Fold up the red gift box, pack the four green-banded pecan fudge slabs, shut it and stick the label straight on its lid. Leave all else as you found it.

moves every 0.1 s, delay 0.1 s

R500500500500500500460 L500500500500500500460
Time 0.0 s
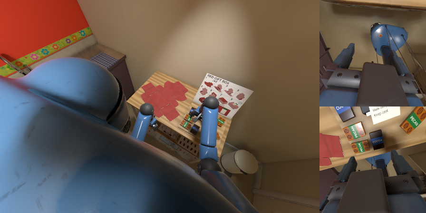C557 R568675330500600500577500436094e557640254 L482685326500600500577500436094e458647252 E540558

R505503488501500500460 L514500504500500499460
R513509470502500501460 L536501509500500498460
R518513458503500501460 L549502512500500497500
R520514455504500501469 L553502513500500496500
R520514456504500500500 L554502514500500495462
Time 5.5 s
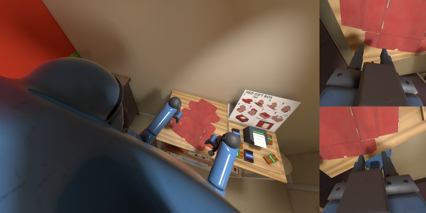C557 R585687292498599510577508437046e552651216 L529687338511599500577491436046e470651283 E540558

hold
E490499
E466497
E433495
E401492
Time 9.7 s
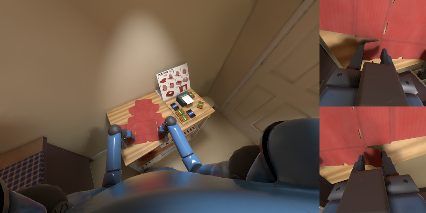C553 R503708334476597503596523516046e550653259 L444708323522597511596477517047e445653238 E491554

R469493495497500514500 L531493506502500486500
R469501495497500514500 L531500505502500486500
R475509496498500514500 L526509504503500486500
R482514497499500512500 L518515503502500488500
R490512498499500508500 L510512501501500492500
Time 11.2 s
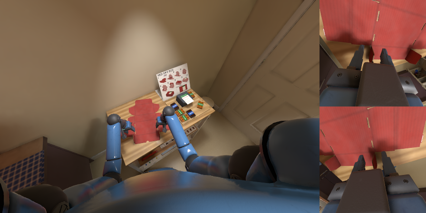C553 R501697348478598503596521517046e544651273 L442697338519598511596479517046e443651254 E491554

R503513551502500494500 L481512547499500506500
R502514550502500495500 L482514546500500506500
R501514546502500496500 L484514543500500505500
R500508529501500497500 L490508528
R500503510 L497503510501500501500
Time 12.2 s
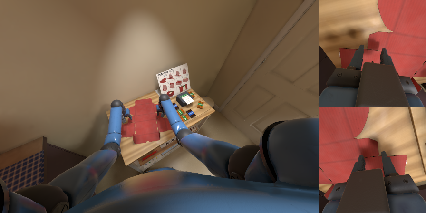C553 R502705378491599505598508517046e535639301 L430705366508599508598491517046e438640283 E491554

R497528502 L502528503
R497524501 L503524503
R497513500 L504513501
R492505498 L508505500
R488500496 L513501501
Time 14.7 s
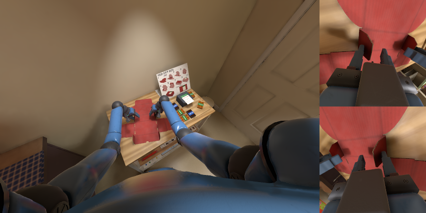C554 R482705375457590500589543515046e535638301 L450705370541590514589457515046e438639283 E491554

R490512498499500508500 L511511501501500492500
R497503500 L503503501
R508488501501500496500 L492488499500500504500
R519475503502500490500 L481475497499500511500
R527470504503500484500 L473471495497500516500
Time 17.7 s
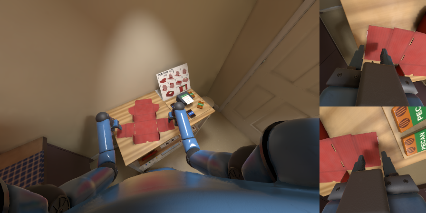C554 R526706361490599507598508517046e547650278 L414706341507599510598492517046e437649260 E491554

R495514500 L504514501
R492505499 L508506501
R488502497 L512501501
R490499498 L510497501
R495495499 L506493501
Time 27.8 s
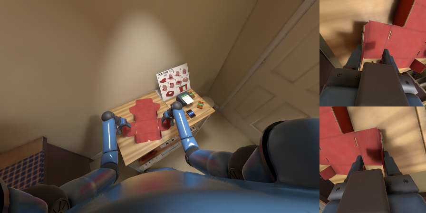C554 R511702360472596504595527517056e546649279 L434702345525596513595473518057e439649260 E491554

R470516494498500507500 L529515505502500492500
R482521496499500506500 L518521503501500494500
R499504499500500501500 L502505500500500499500
R514484502501500495500 L487484498499500505500
R527482505502500493500 L473482495499500507500
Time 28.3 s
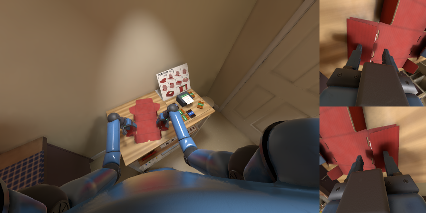C554 R502705358466594503593533517056e544649279 L443706346531594515593466517056e441650260 E491554

R533494506502500493500 L467494494499500508500
R526514504502500489500 L474514495498500511500
R514529503502500486500 L486529497497500513500
R499529501502500489500 L501529500498500511500
R488520498501500494500 L512520503499500507500
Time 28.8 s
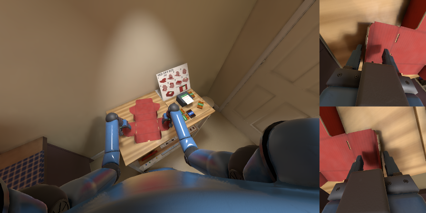C554 R513712360486599507597513518056e544649280 L432712344512599511597487518056e441650260 E491554

R486509497500500497500 L514509502
R490502497 L511502501
R492499498 L508499501
R492497498 L509497501
R490494498 L510495502
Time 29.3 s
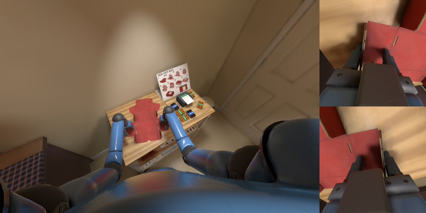C553 R509714359490599507598509518058e542649280 L435714345507599510598491519058e442649261 E491554

R489492498 L511493502
R487490498 L513490502
R485489497500499504507 L515489503501501497507
R483487497 L517487503
R480485497 L520486504501500495500
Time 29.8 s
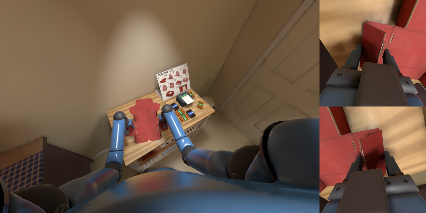C553 R508708359493599508598506518059e542649281 L437708346503599510598495518060e443650261 E491554

R478486496 L522487504
R480490497 L520490504
R495496499 L505496501
R512499503 L488500498
R523495505499500502510 L477495496
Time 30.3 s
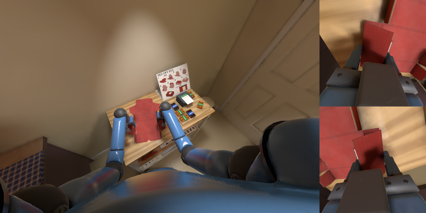C554 R506701358488599507598510519056e542649280 L439701346508599510598490518056e443649260 E491554

R524485504 L476485496
R514472501500500500490 L486472496
R505463499 L496462497
R501474499 L500474499
R500491500 L500492501
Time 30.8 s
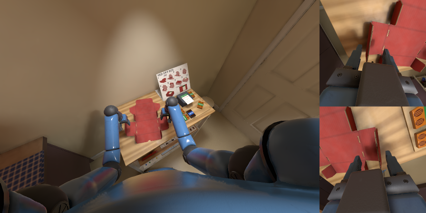C553 R512688360488599507598510519066e543648282 L433688345508599511598490518056e441649262 E491554

hold
hold
hold
hold
hold
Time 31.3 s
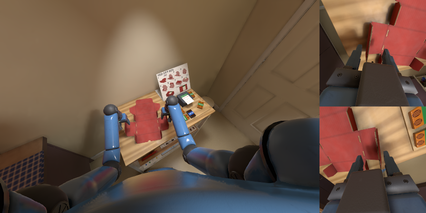C554 R512688359488599507598510518056e543648281 L433688345508599510598490518056e441649262 E491554

R500500500
R499501498502500500482 L500500500500500500482
R496502483512501502500
R493503466523503504500 L501500503
R493501457528503505500 L506500519498500499500
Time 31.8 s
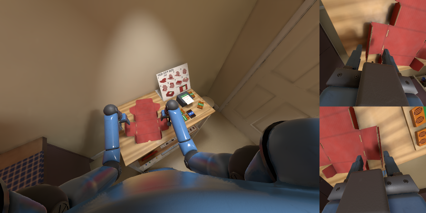C554 R511688354487597519598510518054e545650274 L433688344508599510598490518056e441649261 E491554

R493500456529503506500 L511502537496500499500
R493507460529503506500 L512505548495501500500
R492515467528503505500 L513508549494501500500
R492520475524502505500 L512514541495500499500
R492522481520501505500 L510519532496500499500
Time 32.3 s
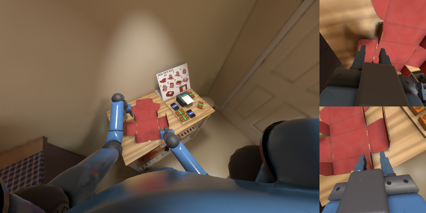C553 R507693334482573566598509517038e566649236 L438691367510600501598490518038e440639284 E491554

R492523485518501504500 L508523524497500500500
R492526495512500502500 L507528513498500500500
R493526505505500501500 L505531504
R496516506502500501500 L502520501
hold
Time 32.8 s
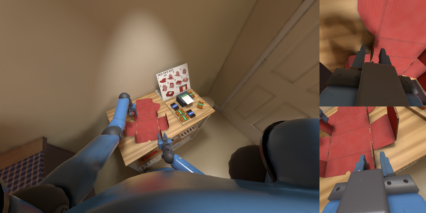C554 R503706331479556581598510518038e575648237 L442705375510599496598491519038e441628300 E491554

hold
R501499500
hold
hold
R500500500500500500462 L500500500500500500462
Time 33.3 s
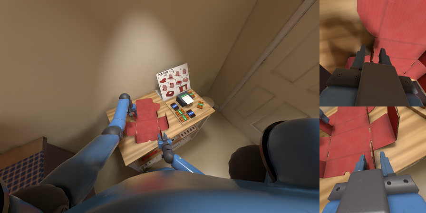C554 R503706332479555581598510518038e574648237 L442706375510599497598491519038e441627300 E491554

hold
hold
hold
hold
hold
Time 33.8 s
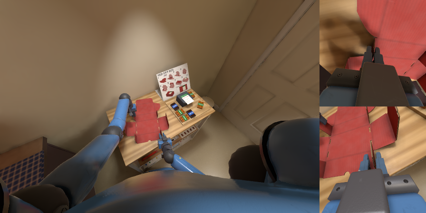C554 R503706331479555581598510518012e574648236 L442706375510599497598491519003e441627300 E491554

hold
hold
L500500499502500500500
L501497498508500501500
L501495496514500503500
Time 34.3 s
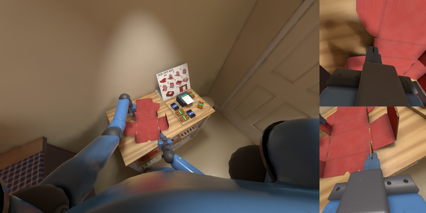C554 R503706331479555581598510519002e574648236 L442706375510599499598490519002e441628299 E491554

L501494493520500504500
L502492490526500505500
L502493488529500505500
L502494486530500506500
L502495486530500506500
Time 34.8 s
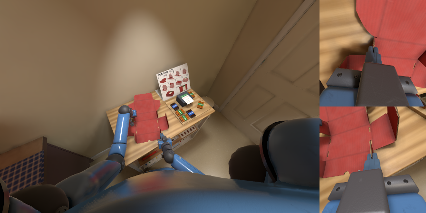C553 R503706332479555581598510519002e574648237 L443701370502591541599492515002e444646270 E491554

R500500500 L502497486529500505500
L502498490522500504500
L501499495510500502500
hold
hold
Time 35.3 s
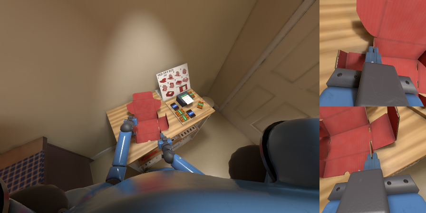C553 R503706332479555581598510519002e574648237 L444700365496571570599494512002e445652244 E491554

hold
L500500500501500500540
L500500500501500500540
L500500500501500500540
L500500500501500500540
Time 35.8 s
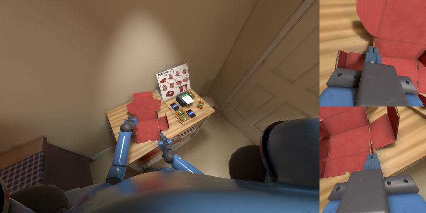C554 R503706331479555581598510519002e574648237 L444700365496571570599494512009e445652244 E491554

L500499500501500500540
L500499500500500500540
L500500500500500500540
L500500500500500500540
L500500500500500500526
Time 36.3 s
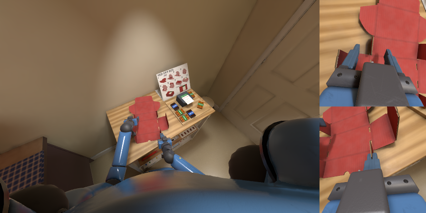C554 R503706331479555581598510519002e574648237 L444700365496570571599493512075e445652243 E491554

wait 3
L500499500
hold
L499494501493506502500
L497484502481516504500
L496479503474525507500
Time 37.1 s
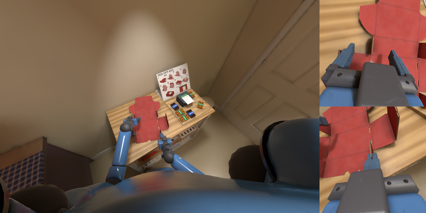C554 R503706332479555581598510519002e574648237 L444699365498573568600495509094e445652245 E491554

L498483504475532509500
L499490505479536510500
L500495506483538510500
L500498505486539510500
L499499505487539510500
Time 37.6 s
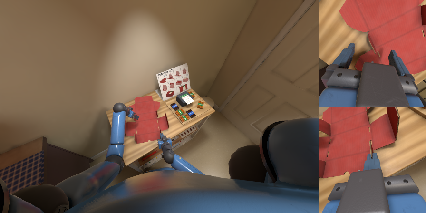C554 R503706331479555581598510519002e574648236 L443692367511595529587505451094e443646270 E491554

L499500505487539510500
L498501506486539510500
L499509504487533508500
L501523501488523504500
L502534498489515500500
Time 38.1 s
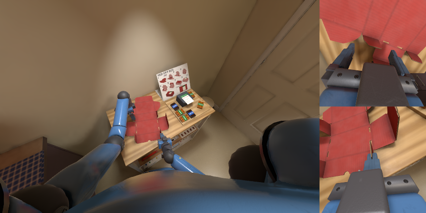C554 R503706331479555581598510519002e574648237 L443694370504600498532497405094e443635291 E491554

L501529496493508499500
R499500500 L500518495
L501503492
L503491487
L504486484
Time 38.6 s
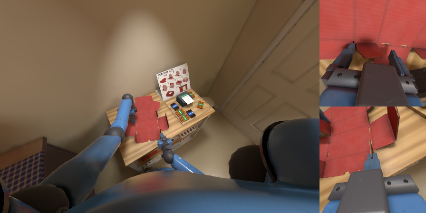C554 R503706331479555581598510518002e574648236 L443705367503599486518486403094e444629297 E491554

L504485482
L503487479
L503490478
L504494477
L505498476
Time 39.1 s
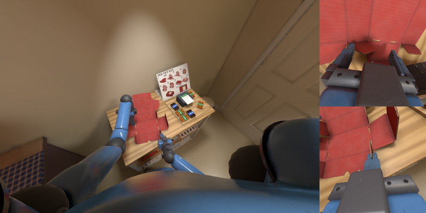C554 R503706331478555580597510520002e574648236 L445697359503599488518488402094e444638286 E491554

R500498503495502499500 L504501476
R500496506489503498500 L504504478
R500495509482503497500 L503506483
R499494512477503495500 L501507488
R498494513473502494500 L501508492
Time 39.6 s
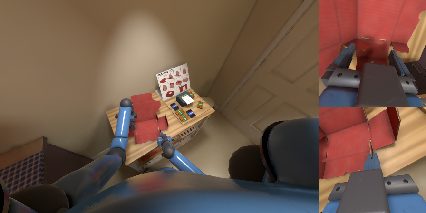C553 R502705333480568570598510518002e570649237 L447695350502599490518489402094e445644277 E491554

R497496516467502494500 L501508495
R496497519462503493500
R496500520461502492500
R496503521462502492500
R497505519465502493500
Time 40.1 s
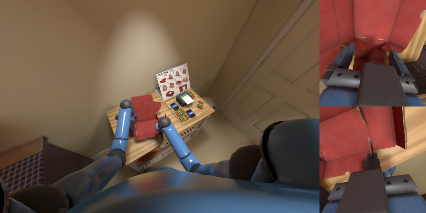C553 R501701341491598515599507512002e546652264 L447696348502599490519490402094e445645275 E491554

R498506516472501494500 L500509498498500499500
R498507513477500495500 L500509497499500500500
R499505509484500496500 L500511496502501500500
L501514496505501501500
R500502502500501499500 L501514496504500500500
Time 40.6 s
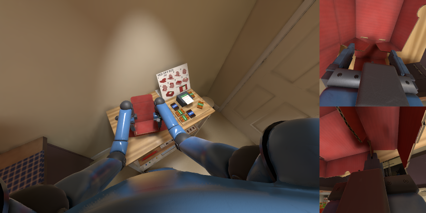C553 R500703348501593463600503509002e532640297 L447696348501600495518495402094e445646272 E491554

R500502501 L501512495500500499500
hold
hold
R500502502499500499540
R500502501500500499540
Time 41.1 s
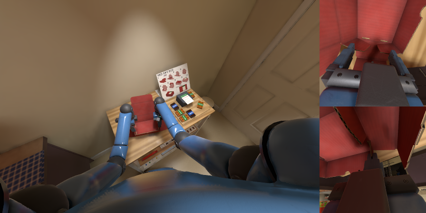C553 R500703348501593463600502509002e532640298 L447697348500600502518502402094e445648268 E491554

R500502501500500499540
R500502501500500499540
R500501501500500500540
R500500501500500500540
R500500502500500500540
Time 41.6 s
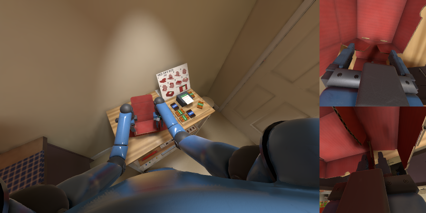C553 R500703348501593463600502509036e532640298 L447697348500600502518502402094e445648268 E491554

R499501502500500500540
R499501501500500499531
hold
hold
hold
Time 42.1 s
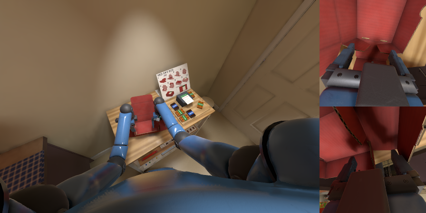C553 R500703348502593463600502509094e532640298 L447697348500600502518502402094e445648268 E491554

hold
R500500502
R499497502502500501500
R497484503510496503500
R495471502518493504500
R498466506521494508500
R507466515522497517500
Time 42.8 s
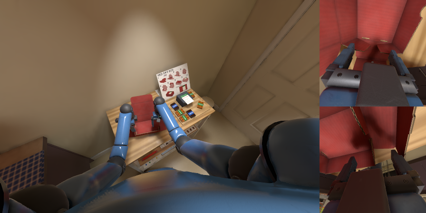C553 R499696348500597477599504515094e534644290 L447697348500600502518502402094e445648267 E491554

R519473523518499526500
R528488525508501532500
R529507522501501532500
R520530514498501524500
R509537506497501514500
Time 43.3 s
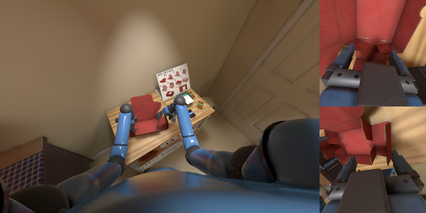C553 R510688359450587500585549520094e548649281 L447697348500600502518502402094e445648268 E491554

R502523502
hold
hold
L500510498
R500501502
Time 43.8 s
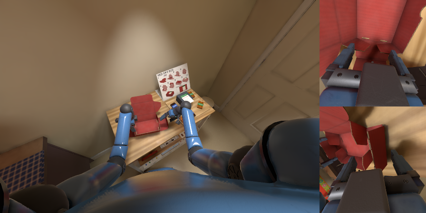C553 R512696359444583499581556518094e550649281 L447697348500600502518502402094e446648268 E491554

hold
hold
R495520500499500502500 L500511497497499499460
R490536499499500504500 L500512495497498499460
R486526498499500503500 L501513494497498500460
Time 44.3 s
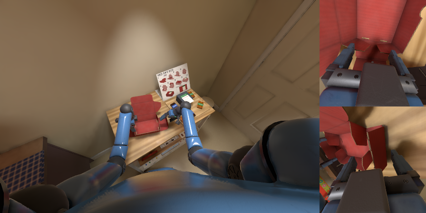C553 R511699359443582498580557518094e550649281 L447697348500600502519502402094e445648268 E491554

R484506498500500503500 L501513495498498500460
R486490498499501505500 L500511496499499499471
R489480497498501508500 L499508497499499499500
R487476497498500511500
R483477497497500512500
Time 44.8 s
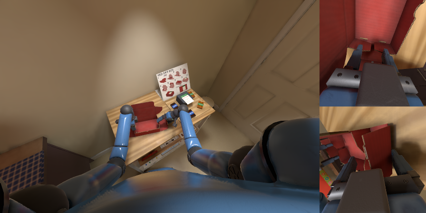C554 R504701357435576497575565516094e549649280 L447699346500600501521501402054e446648266 E491554

R480482497497500512500 L500507498
R478487496498500512500
R479494495498500508500
R481498496499500504500
R488500498
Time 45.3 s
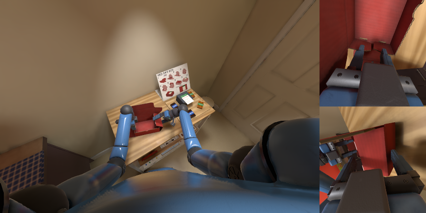C554 R494693355421562494560579513094e549649279 L447699346500600501521501402045e446648266 E491554

R495500499500500501500
hold
hold
R500502501500500500461
R501504501
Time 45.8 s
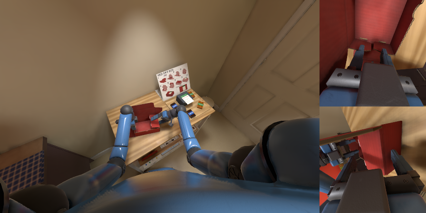C553 R491692354420560494559579513094e548649279 L447699346500600501521501402045e446648266 E491554

R503505501
R504507501500500498500
R503508501501500495500
R501509502502501492500
R498508503507504486500
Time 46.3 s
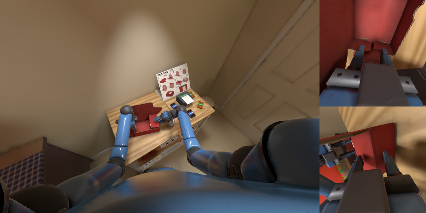C553 R493695355423563494562577514055e548649279 L447699346500600501521501402045e445648266 E491554

R495506505512507482500
R495505507515508481500
R495504508516508482500
R495505508516507482500
R495506509517506481500
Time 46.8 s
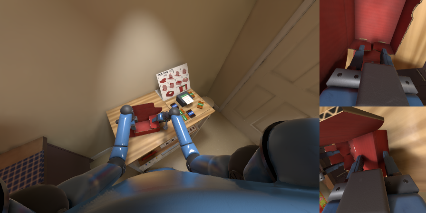C553 R492699358447583518585550519055e546651271 L447699346500600501521501402045e446648266 E491554

R496507510517505482500
R497507509516504484500
R497504506510502490500
hold
R500501501501500500500
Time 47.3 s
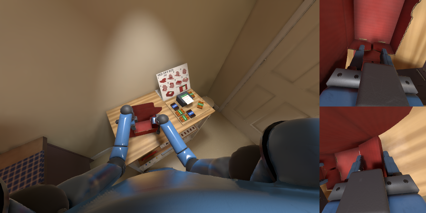C553 R490702361475586545596517521055e545652266 L447699346500600500521500402045e446648266 E491554

R500501501
hold
hold
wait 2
R499502501
hold
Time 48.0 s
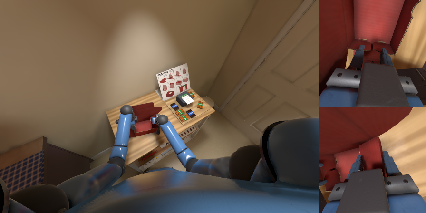C553 R490702362475585546596517521055e545652266 L447699346500600500521500402045e446648266 E491554

hold
hold
R500502504504501499467
R502504507508501498500
R505507508510501496500
R507507508510501493500
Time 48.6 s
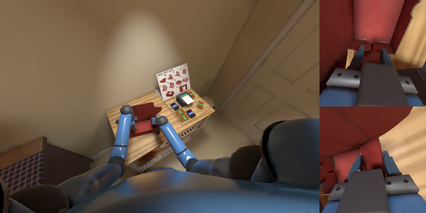C553 R490703363477583551597514521055e545652265 L447699346500600500521500402045e446648266 E491554

R507506507509501490500
R506506504506500488500 L500506499
R507509504504500486500
R509512504503501485500
R510511504503501486500
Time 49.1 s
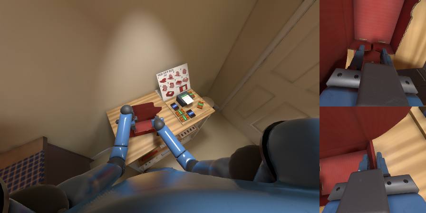C553 R493705366491577563597493522023e545652265 L448699346500600501521501402044e446648267 E491554

R509510503502501489500
R507511502501501493500
R505513501
R505517501
R504519501
